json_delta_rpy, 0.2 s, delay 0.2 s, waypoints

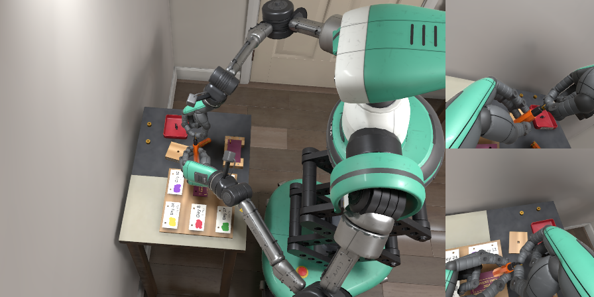R 499 -29 849, -12 49 -87, 78 -49 -38, 0, tips 18 36 106, 19 53 108, 7 44 65, -10 41 57, -21 41 52. L 498 1 821, 15 -87 -46, -98 -17 0, 10, tips 15 -31 126, 24 -57 126, 5 -56 126, -10 -43 57, -21 -39 54. Base. Camera 381 687 1988, 3 -52 -85, -99 -11 4

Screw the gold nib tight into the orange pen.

{"right": {"position": {"x": -2.5, "y": 1.3, "z": 0.6}, "rotation": {"roll": -11.4, "pitch": 17.2, "yaw": -38.0}, "thumb": {"thumb_x": 1.0, "thumb_y": 6.8, "thumb_z": -3.4}, "index": {"index_x": 1.8, "index_y": -6.8, "index_z": -3.7}, "middle": {"middle_x": 0.0, "middle_y": 1.0, "middle_z": -1.7}, "ring": {"ring_x": -0.9, "ring_y": 1.6, "ring_z": -1.4}, "little": {"little_x": 0.4, "little_y": 0.0, "little_z": 0.0}}, "left": {"position": {"x": -0.4, "y": 0.2, "z": -0.6}, "grip": 0.00, "thumb": {"thumb_x": 2.2, "thumb_y": -24.2, "thumb_z": -8.2}, "index": {"index_x": -3.0, "index_y": 10.1, "index_z": -3.8}, "middle": {"middle_x": -0.4, "middle_y": 12.0, "middle_z": -6.8}, "ring": {"ring_x": -0.2, "ring_y": 0.6, "ring_z": 0.0}, "little": {"little_x": 0.3, "little_y": -0.7, "little_z": 0.1}}, "base": {"forward": 0.2, "left": -0.2, "turn_left": 0.0}}
